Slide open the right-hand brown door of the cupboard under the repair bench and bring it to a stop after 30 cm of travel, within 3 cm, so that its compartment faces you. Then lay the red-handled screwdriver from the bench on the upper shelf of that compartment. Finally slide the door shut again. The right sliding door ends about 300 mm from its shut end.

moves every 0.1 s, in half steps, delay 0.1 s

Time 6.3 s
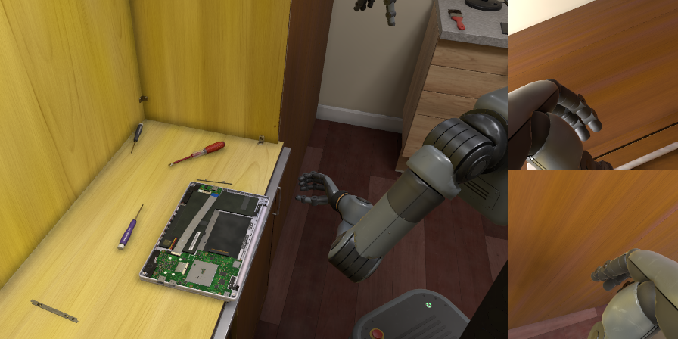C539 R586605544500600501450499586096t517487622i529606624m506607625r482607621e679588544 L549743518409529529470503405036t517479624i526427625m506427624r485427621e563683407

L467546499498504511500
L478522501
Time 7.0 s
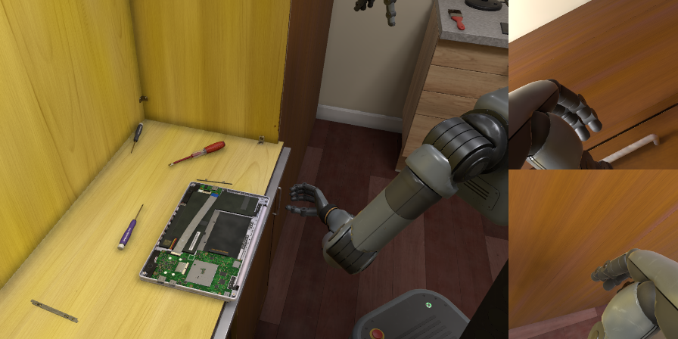C539 R586605544500600501450499587096t517487622i529606624m506607625r482607621e679588544 L543752518408523531468500405036t517479624i526427625m506427624r485427621e562684412

L479500506t500496500i500503500m500502500r500503500
L469500509t500494500i500505500m500504500r500505500
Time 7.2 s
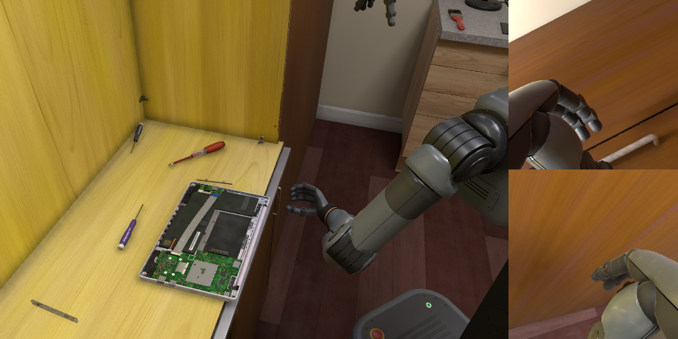C539 R586605544500600501450499587096t517487622i529606624m506607625r482607621e679588544 L542752518408523531468500405036t517479624i526427625m506427624r485427621e562684413

L465500509t500494500m500504500r500505500
L471498508t500494500i500505500m500504500r500505500
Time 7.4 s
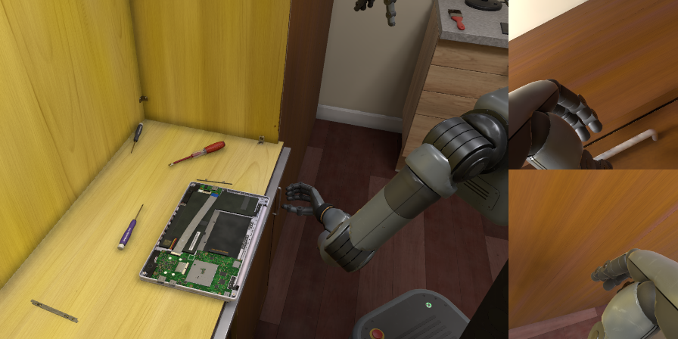C539 R586605544500600501450499587096t517487622i529606624m506607625r482607621e679588544 L539752519408523531468500405031t517476624i526429625m506429624r485429621e561684414

L479500506t500495500i500505500m500504500r500505500
L486500503t500495500i500505500m500504500r500505500
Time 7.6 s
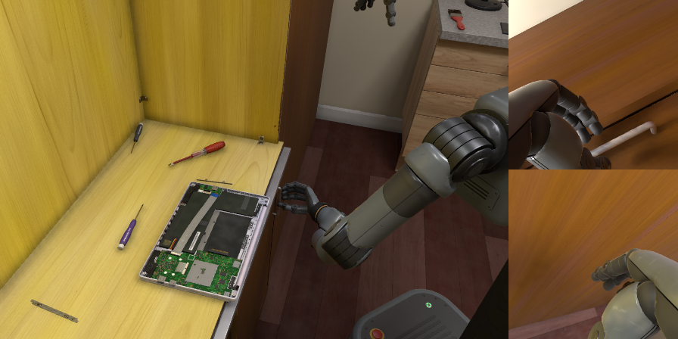C539 R586605544500600501450499587096t517487622i529606624m506607625r482607621e679588544 L535752520408523531468500405023t517472624i525433625m506432624r486433621e559683415

L492498502t500495500i500505500m500504500r500505500
Lt500495500i500505500m500504500r500505500
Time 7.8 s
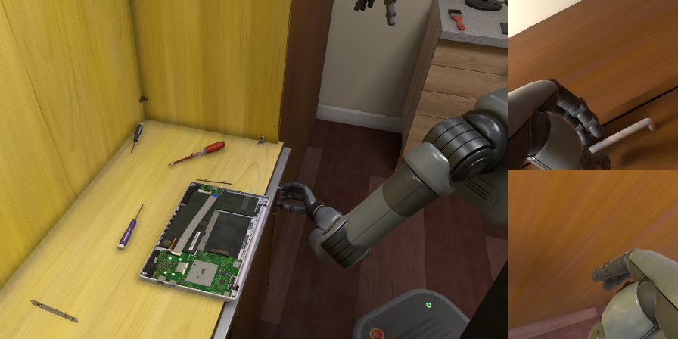C539 R586605544500600501450499587096t517487622i529606624m506607625r482607621e679588544 L534752520408523531468500405019t517470624i525435625m506434624r486435621e559683415

Lt500495500i500505500m500504501r500505500
Lt500494500i499505500m500504501r500505500
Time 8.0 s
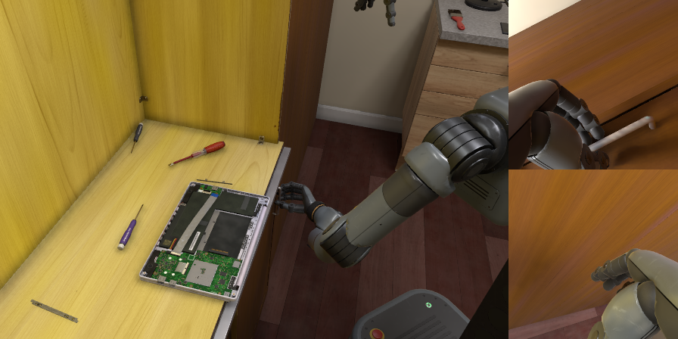C539 R586605544500600501450499587096t517487622i529606623m506607625r482607621e679588544 L533752521408523531468500405014t517467624i525438625m506436624r486438621e559682415

L500500498t500494500i499506500m500505500r500505500
L498500490t500494500i500504500m500506500r500506500
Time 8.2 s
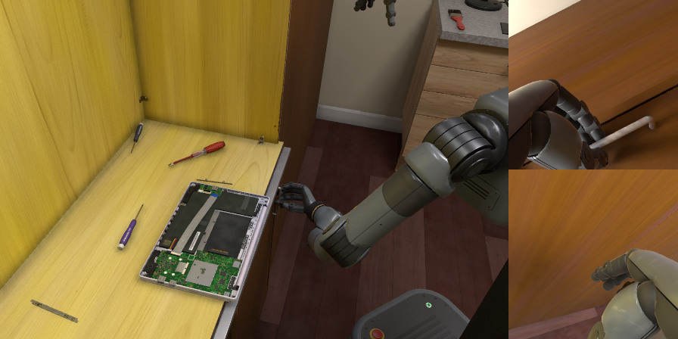C539 R586605544500600501450499586096t517487622i529606624m506607625r482607621e679588544 L533752521408523531468500405008t517464624i525441625m506439625r486441621e559682415

L496500482t500500499i500501499m500506499r500501500
L491500467t501494498i499507498m500503499r500504498
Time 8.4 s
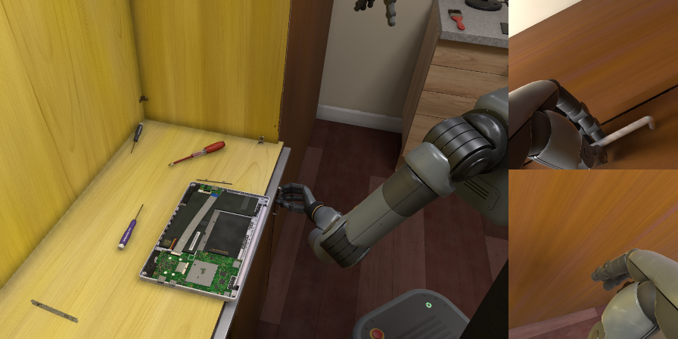C539 R586605544500600501450499587096t517487622i529606624m506607625r482607621e679588544 L534752520408523532468500405005t517462625i525441626m506441625r486442622e559682415

L485502448t502487495i499513495m500506496r501507497
L478502425t503478491i499518494m500509495r501507497
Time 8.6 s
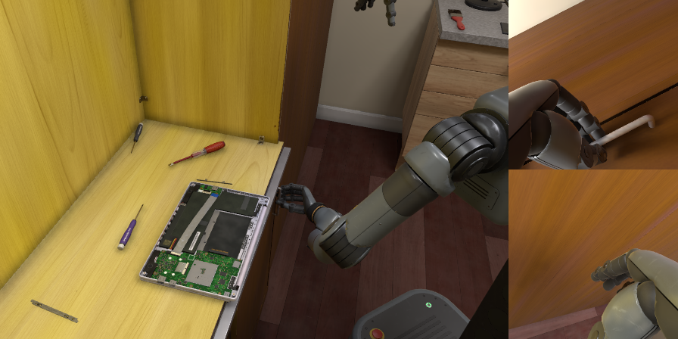C539 R586605544500600501450499587096t517487622i529606624m506607625r482607621e680588544 L533752518408523532467500406005t517461624i525439626m506439627r486440623e558681413

L474502407t503478490i498519493m500509495
L472502396m500510496r501507497
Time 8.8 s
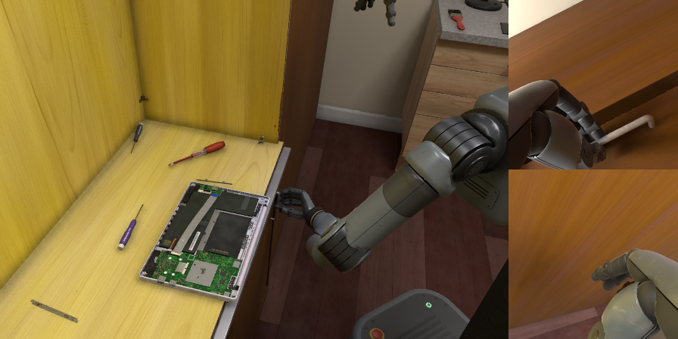C539 R586605544500600501450499587096t517487622i529606623m506607625r482607621e679588544 L531752512408523532467500406002t517458623i525440626m506439626r486440622e556679408

L470502388t503480491
L471502383
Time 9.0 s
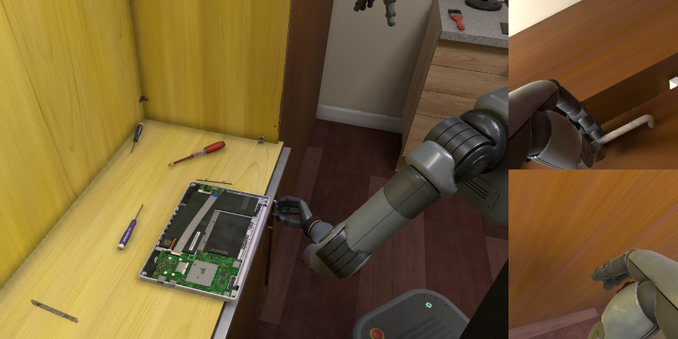C539 R585605544500600501450499586096t517487622i529606624m506607625r482607621e679588544 L529752501408524532467500405002t517457623i525440626m506439626r486440622e554676402

L471502383m500510495
L471502383
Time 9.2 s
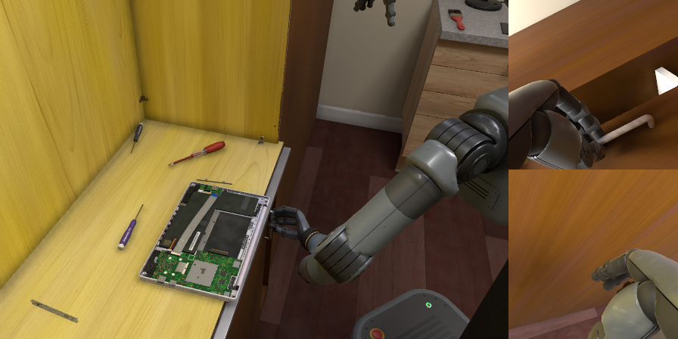C539 R585605544500600501450499586096t517487622i529606624m506607625r482607621e679588544 L525752487408523532467500405002t517458623i525440626m506439626r486440622e552668392

L471502383
L474502387e489458466
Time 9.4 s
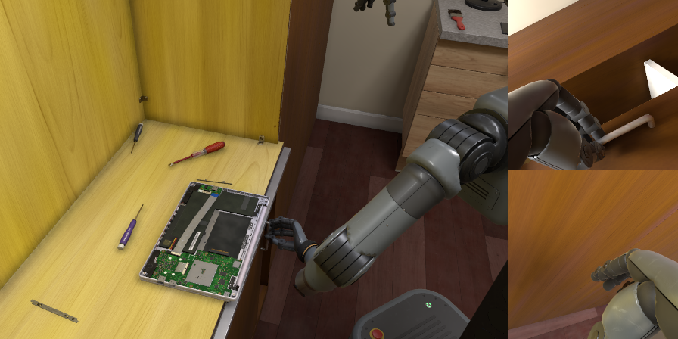C539 R585605544500600501450499586096t517487622i529606624m506607625r482607621e679588544 L522752475408523532467500406002t517458623i525440626m506439626r486440622e550663388

L475502393
L478502405
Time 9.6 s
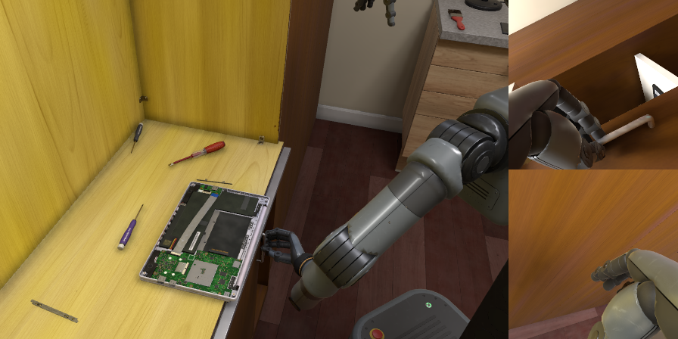C539 R586605544500600501450499586096t517487622i529606624m506607625r482607621e679589544 L519752467408523532467500406002t517458623i525440626m506439626r486440622e549661386

L483502418
L488502435
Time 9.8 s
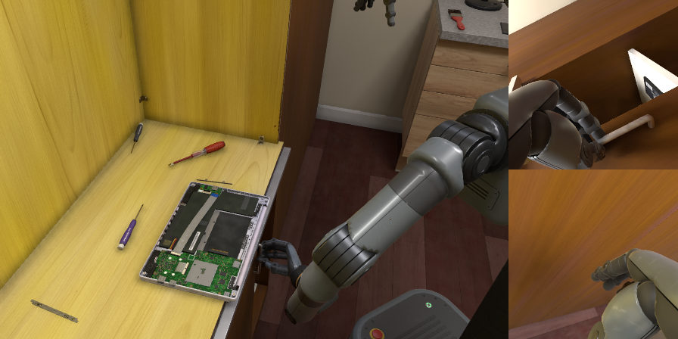C539 R585605544500600501450499586096t517487622i529606624m506607625r482607621e679589544 L517752457408523532467500406002t517458623i525440626m506439626r486440622e549658384

L492502451
L497502466
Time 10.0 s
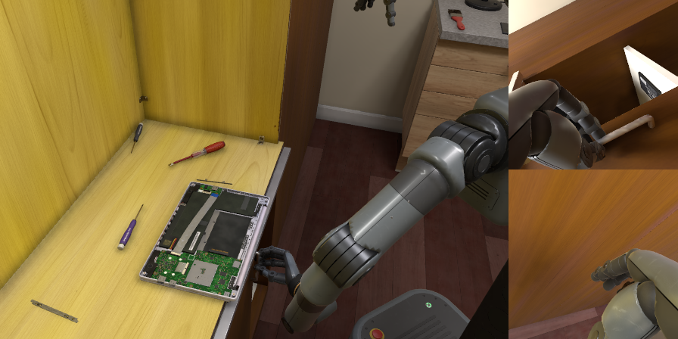C539 R586605544500600501450499587096t517487622i529606624m506607625r482607621e679589544 L515752451408523532467500406002t517458623i525440626m506439626r486440622e549656382

L499502476
L501502484
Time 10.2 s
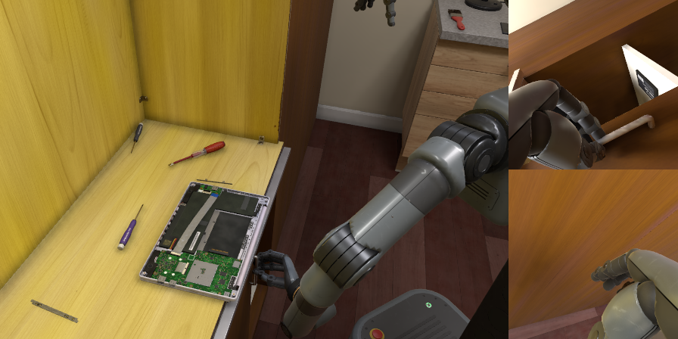C539 R586605544500600501450499587096t517487622i529606624m506607625r482607621e679589544 L515752448408523532467500406002t517458623i525440626m506439626r486440622e549655381

hold
hold
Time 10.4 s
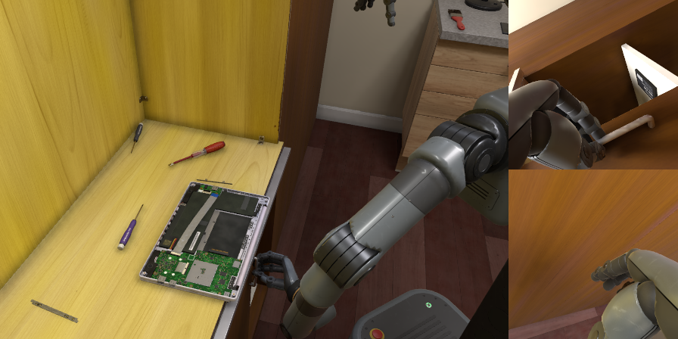C539 R586605544500600501450499587096t517487622i529606624m506607625r482607621e679589544 L514752448408523532467500406002t517458623i525440626m506439626r486440622e549655381

L505502493t502485494i499514495m500507497r500506498
L505502495t501495498i500505498m500502499r500502499
L505502497t500501500i500499500m500499500r500499500
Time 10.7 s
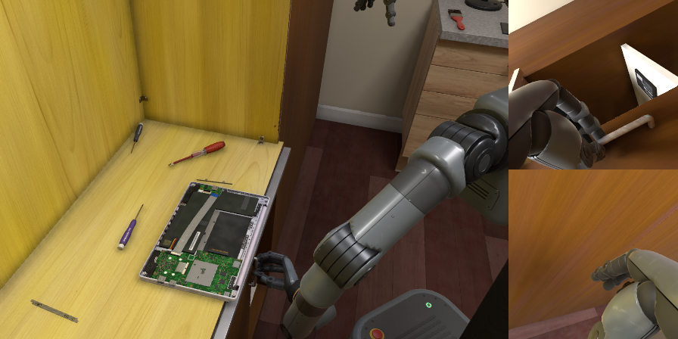C539 R586605544500600501450499587096t517487622i529606624m506607625r482607621e679589544 L514752448408523532467500405002t517458623i525440626m506439626r486440622e549655381

Lt500501500i500499500m500499500r500499500
L504500497t500501500i500498500m500498500r500498500
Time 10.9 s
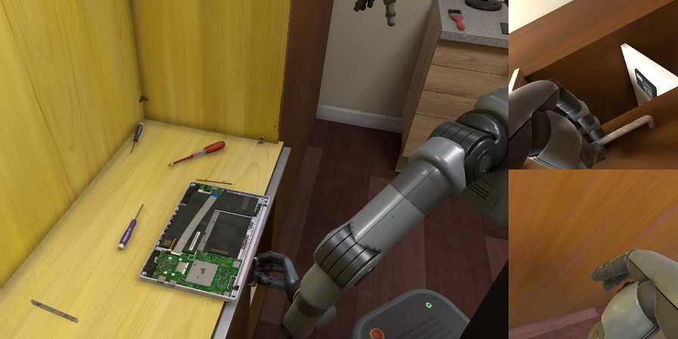C539 R585605544500600501450499586096t517487622i529606624m506607625r482607621e679589544 L515752447408523531468500405005t517459623i525439626m506438626r486438623e549655381

L504500499t501500500i500501500m500501500r500501500
R500500500 L518496498t500503500i500497500m500498499r500498499
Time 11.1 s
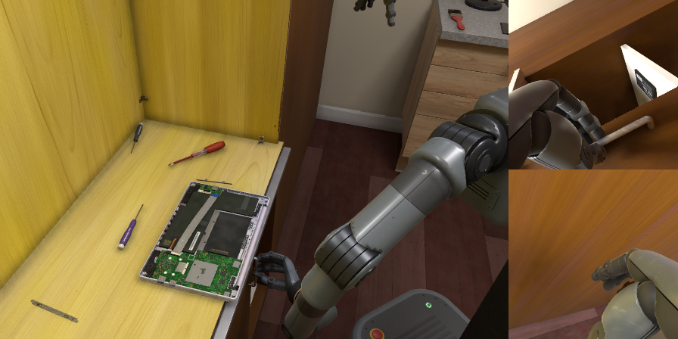C539 R585605544500600501450499586096t517487622i529606624m506607625r482607621e679589544 L515752447408523531468500405006t517460623i525438626m506437626r486437623e549655381

R500500500 L535490501502500498500t500511500i501493499m500493499r499492499
L552474512505498493500t500517501i501489499m500488499r499489498
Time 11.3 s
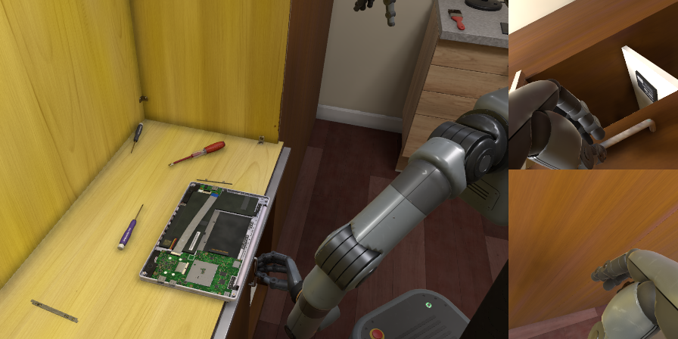C539 R585605544500600501450499586096t517487622i529606624m506607625r482607621e679589544 L518751447408523532468500405008t517461623i525437626m506436626r486437622e549655381

L563458526508496488500t500521501i501486499m500486500r499491499
L560442541509494484500t500516500m500490499r499490499
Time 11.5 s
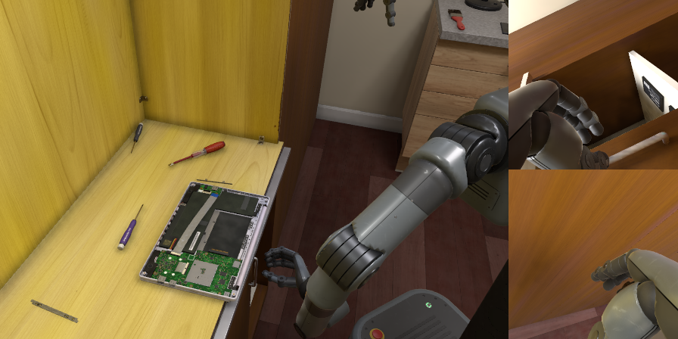C539 R585605544500600501450499587096t517487622i529606624m506607625r482607621e679589544 L524748449409526531469503405026t517471624i526430625m506429625r485429621e550653379

L552430552510494481500t500510500m500496500r499494500
L544426562512494479500
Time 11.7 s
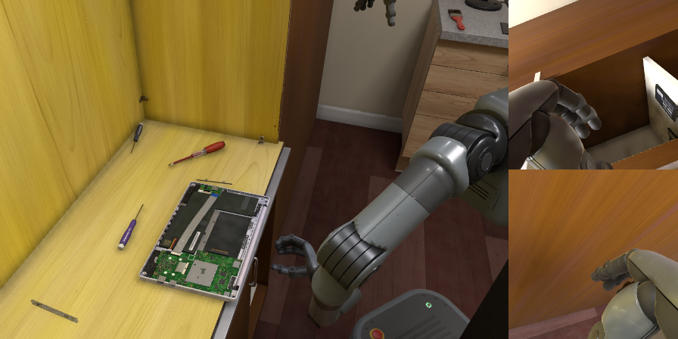C539 R586605544500600501450499587096t517487622i529606624m506607625r482607621e679589544 L530741454410531530471509405043t517482624i526423625m506422625r485424621e549650378

L536426564512492479500
L529424568512492481500
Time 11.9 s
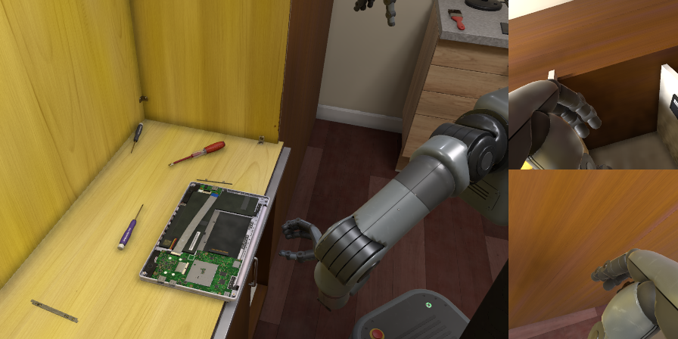C539 R585605544500600501450499587096t517487622i529606624m506607625r482607621e679589544 L536731463412539528476516404046t517484624i526422625m506422625r485422621e547645377

L525424570512492481500
L522426573512492479500e486488513
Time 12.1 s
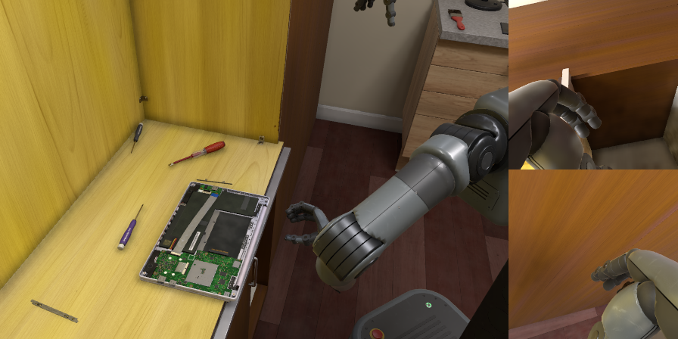C539 R585605544500600501450499587096t517487622i529606624m506607625r482607621e679589544 L538725469414542528480521404046t517485624i526422625m506422625r485422621e547644377

L516426574512492479500
L508426576512492479500
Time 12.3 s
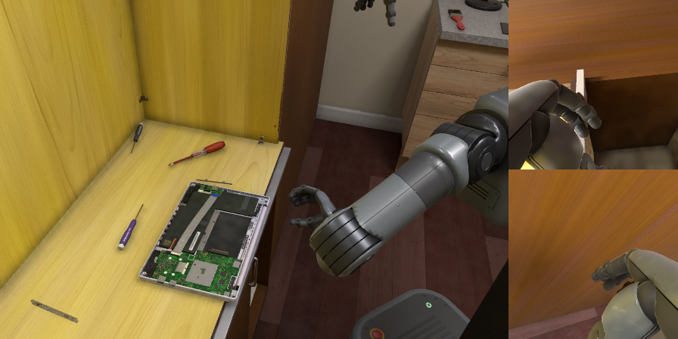C539 R585605544500600501450499587096t517487622i529606624m506607625r482607621e679588544 L540715479417550527486528405046t517485624i526422625m506422625r485422621e545642379

L504428577510492479500
L496428578510492478500
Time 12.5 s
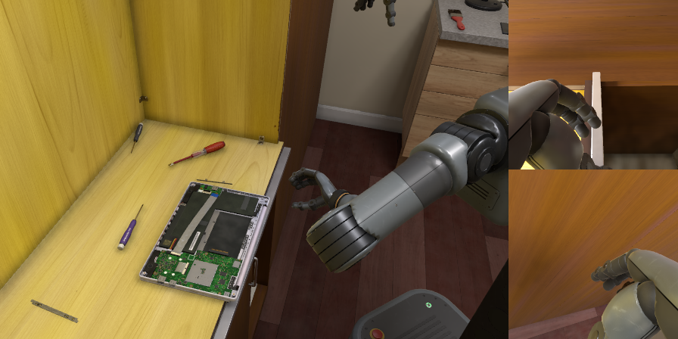C539 R585605544500600501450499587096t517487622i529606624m506607625r482607621e679588544 L541709485420554526490531406046t517485624i526422625m506422625r485422621e544642380

L486430579509490476500
L471434576506488472500e481504537
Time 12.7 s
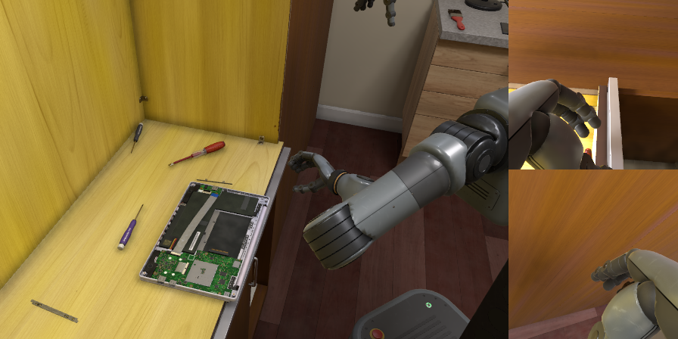C539 R585605544500600501450499586096t517487622i529606624m506607625r482607621e679588544 L539700496425562525499536407046t517485624i526422625m506422625r485422621e542644384

L458440572504486471500e476496542
L444452563502486469500
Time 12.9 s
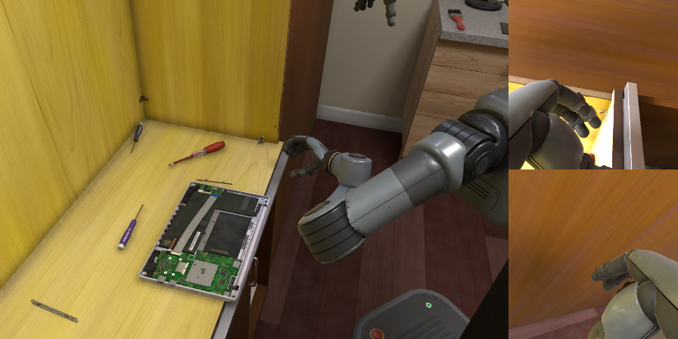C539 R585605544500600501450499586096t517487622i529606624m506607625r482607621e679588544 L536695502430568523505537407046t517485624i526422625m506422625r485422621e541644387

L431462551499484467500
L420470539497484468500
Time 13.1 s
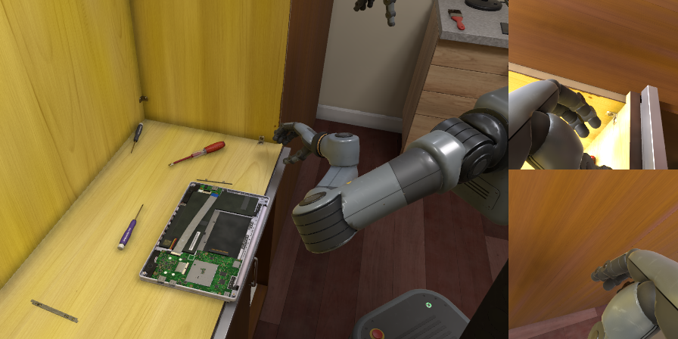C539 R585605544500600501450499587096t517487622i529606624m506607625r482607621e679588544 L530690509438576519515536408046t517485624i526422625m506422625r485422621e538643391

L417476532495484468500
L414480526495484468500
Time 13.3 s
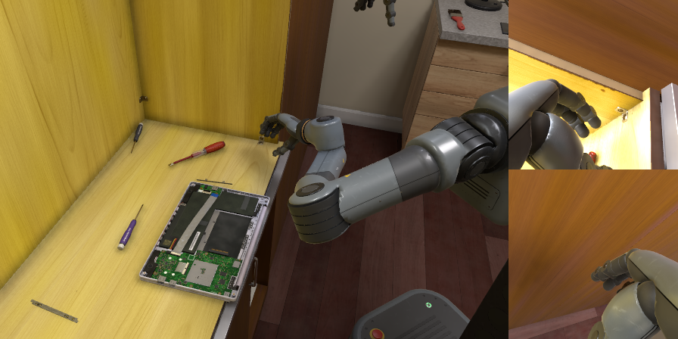C539 R585605544500600501450499587096t517487622i529606624m506607625r482607621e679588544 L521687512446583515525532409046t517485624i526422625m506422625r485422621e536641394

L412484521495486468500
L412490517495486468500
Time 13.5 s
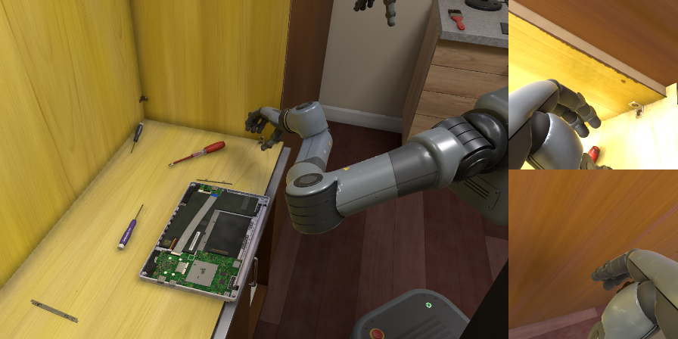C539 R585605544500600501450499586096t517487622i529606624m506607625r482607621e679588544 L512685515456589510534527410046t517485624i526422625m506422625r485422621e534638398

L413490514497484468500
L415494514497484468500
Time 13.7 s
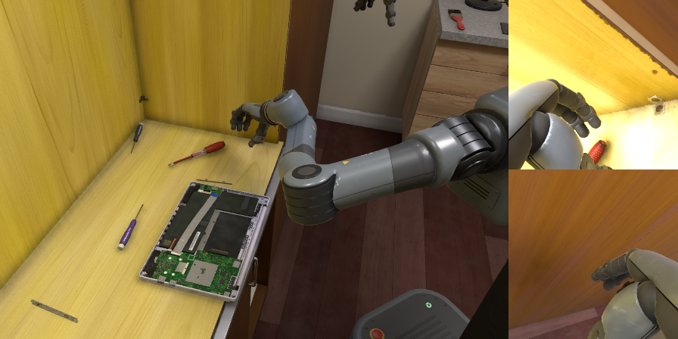C539 R585605544500600501450499587096t517487622i529606624m506607625r482607621e679588544 L500684517470595506544519412046t517485624i526422625m506422625r485422621e532635402

L415496514497484468500
L420498511498486470500
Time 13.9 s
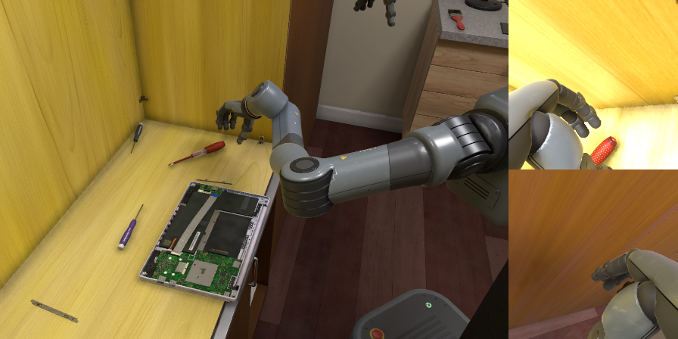C539 R585605544500600501450499586096t517487622i529606624m506607625r482607621e679588544 L493684518479598504549514414046t517485624i526422625m506422625r485422621e531635405

L432502508499488474500
L452510506498490482500
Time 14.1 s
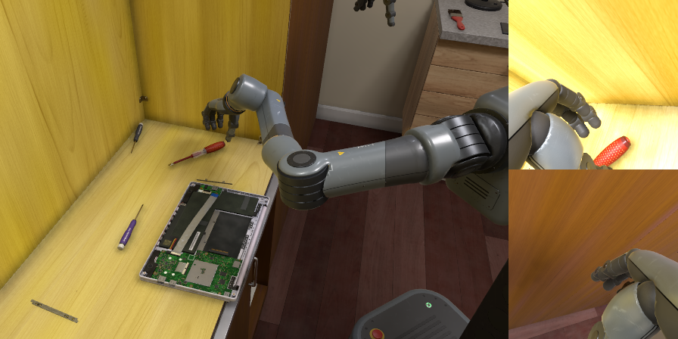C539 R585605544500600501450499587096t517487622i529606623m506607625r482607621e679588544 L485684519490599502555507417046t517485624i526422625m506422625r485422621e530635410

L470514504498492490500
L486510503499496496500
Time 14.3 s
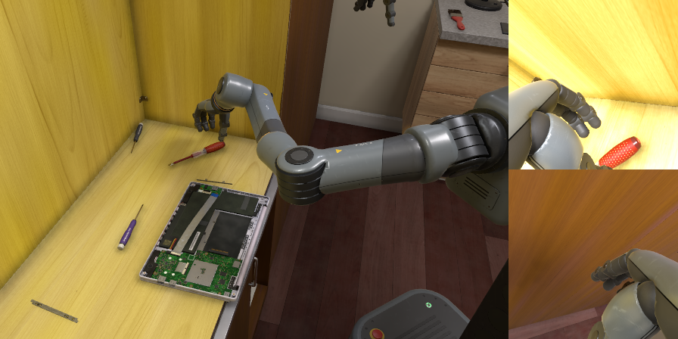C539 R585605544500600501450499587096t517487622i529606624m506607625r482607621e679588544 L480686520497600501558503419046t517485624i526422625m506422625r485422621e530637415

hold
hold
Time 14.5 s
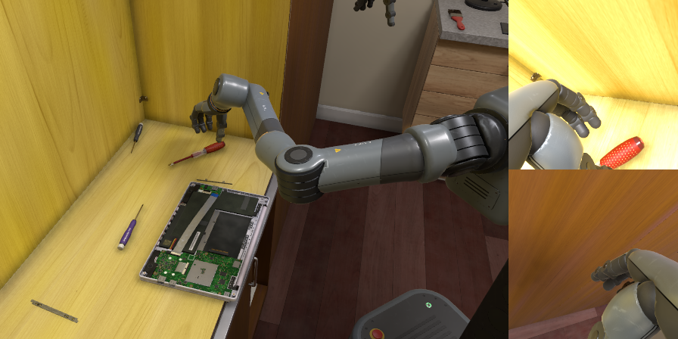C539 R585605544500600501450499587096t517487622i529606624m506607625r482607621e679588544 L479686520498600501559502419046t517485624i526422625m506422625r485422621e530637416

hold
L502514502500502500500t500497500i500501500m500502500r500503500e500498500
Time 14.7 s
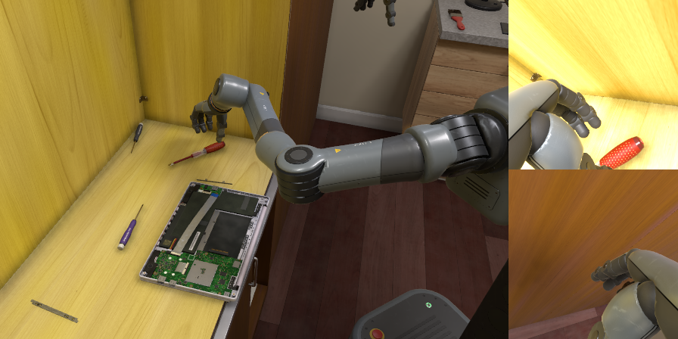C539 R585605544500600501450499587096t517487622i529606624m506607625r482607621e679588544 L479686520497600501559502419046t517485624i526422625m506422625r485422621e530637416

L503530504t500491499i500504499m500503499
L501544504500502500500t500497500i500502500m500502500
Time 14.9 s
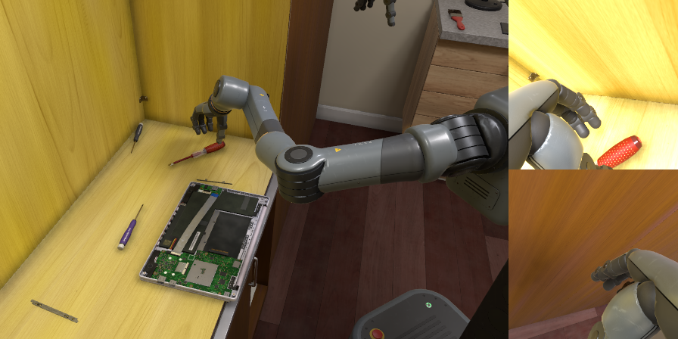C539 R585605544500600501450499587096t517487622i529606624m506607625r482607621e679588544 L480689520498600501558502418042t517482624i526423625m506424625r485424621e530637416

L500554502500502500500t500493499i500504499m500503499r500505500
L500546500t500500501i500501500m500502500r500502500
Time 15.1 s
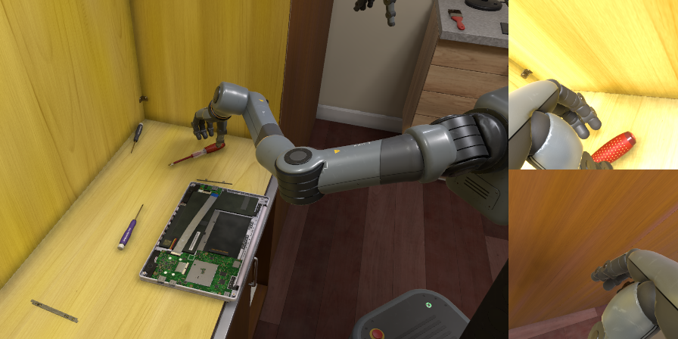C539 R585605544500600501450499586096t517487622i529606624m506607625r482607621e679588544 L480695521498600501557502418038t517479623i526425625m506425625r485426621e530640417

L502534500t500497500i500504500m500505500r500505500
L502518500t500497500i500504500m500505500r500505500
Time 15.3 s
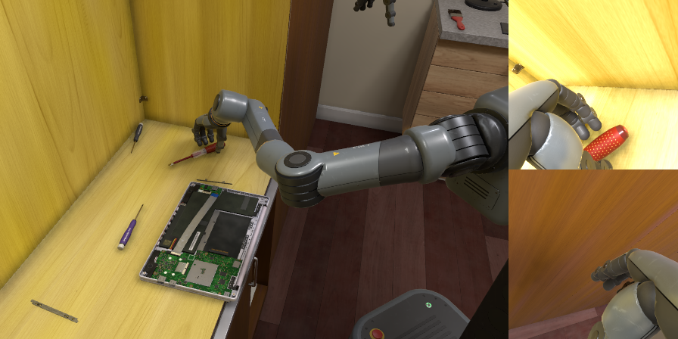C539 R585605544500600501450499586096t517487622i529606624m506607625r482607621e679588544 L480698521498600501557502418035t517478624i526426624m506426624r485427621e531641417

Lt500495500i500504500m500505500
Li500504500m500505500r500505500
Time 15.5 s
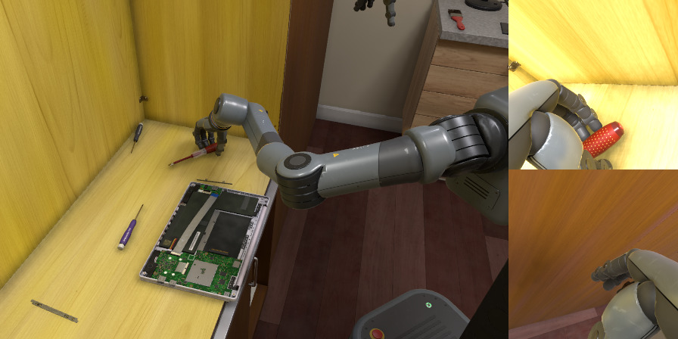C539 R585605544500600501450499586096t517487622i529606624m506607625r482607621e679588544 L480700521498600501557502418029t517475623i526429624m506430625r485431621e531642418

Lt500496500i500504500m500505500r500505500
Lt500496500i500504500m500505500r500505500
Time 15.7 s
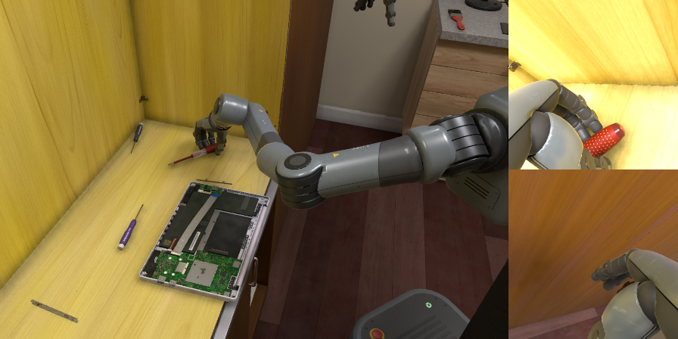C539 R585605544500600501450499586096t517487622i529606624m506607625r482607621e679588544 L480700521498600501557502418026t517473624i526431624m506432625r486433621e531642418

Lt500496500i500504500m500505500r500505500
Lt500501500i500504500m500500499r500505500
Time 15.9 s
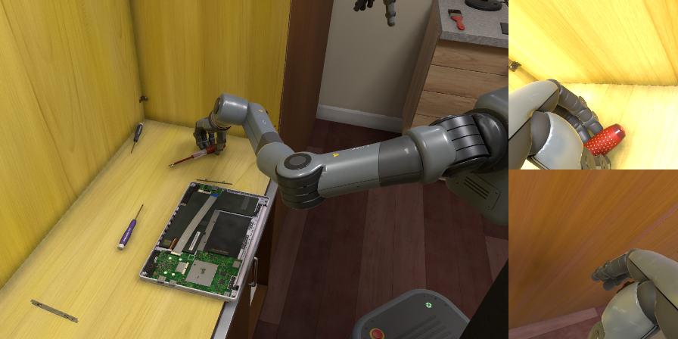C539 R585605544500600501450499586096t517487622i529606624m506607625r482607621e679588544 L480700521498600501557502418022t517472624i525433624m506435625r486436621e531642418

Lm500499500r500505500
L500496500t500495499i500501500m500502499r500501500
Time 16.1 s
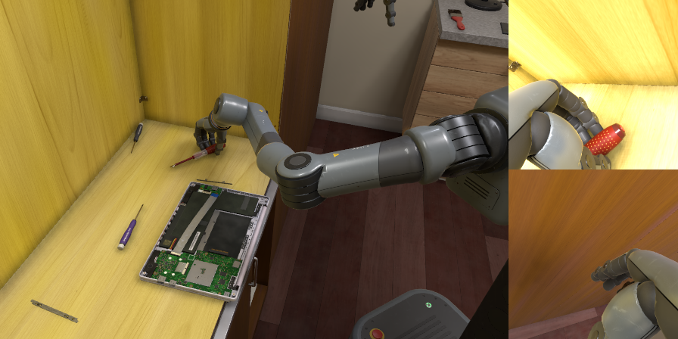C539 R585605544500600501450499586096t517487622i529606624m506607625r482607621e679588544 L480700521498600501557502418022t517473624i525435624m506435625r486439621e531642418

L500492500t501486497i500503499m500504499r500501499
L500484500t501480494i500506498m500506498r500501499
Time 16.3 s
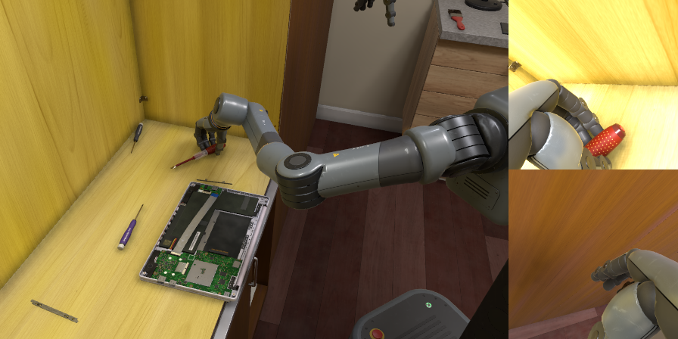C539 R585605544500600501450499586096t517487622i529606624m506607625r482607621e679588544 L480699521498600501557502418021t517473624i525435625m506436624r486439621e531642418

L500474500t501480494i499509497m500506498r500503499
L500464500
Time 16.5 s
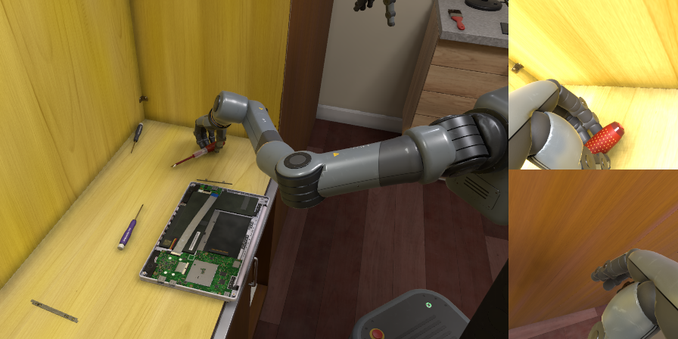C539 R585605544500600501450499586096t517487622i529606624m506607625r482607621e679588544 L480697521498600501557502418019t517470623i525434624m506436624r486439621e531642417

L500458500i499510497m500507498
L500464500
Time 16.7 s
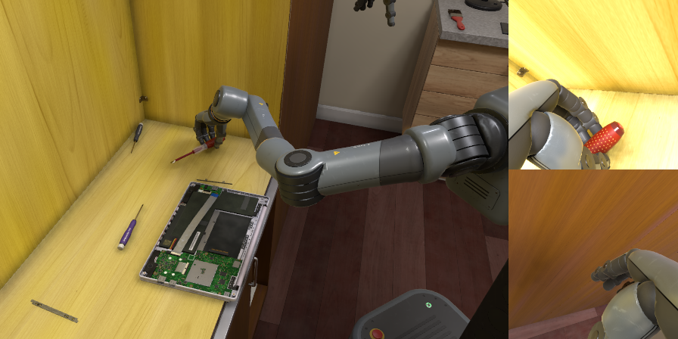C539 R585605544500600501450499587096t517487622i529606624m506607625r482607621e679588544 L480692521497600501557502418018t517470623i525435624m506436624r486439621e530639417

L502474500
L502486500
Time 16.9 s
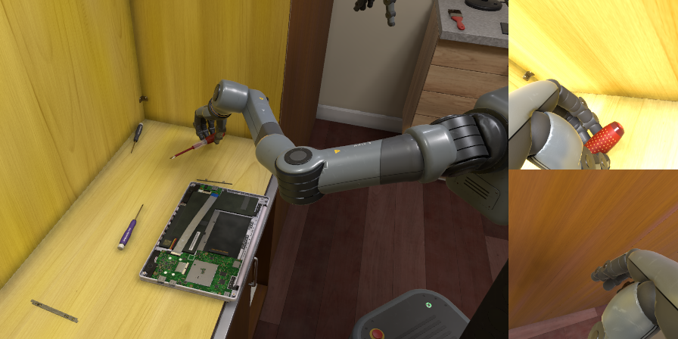C539 R585605544500600501450499587096t517487622i529606624m506607625r482607621e679588544 L480690521498600501557502418018t517470623i525435624m506436625r486439621e530638417

L500494500
hold
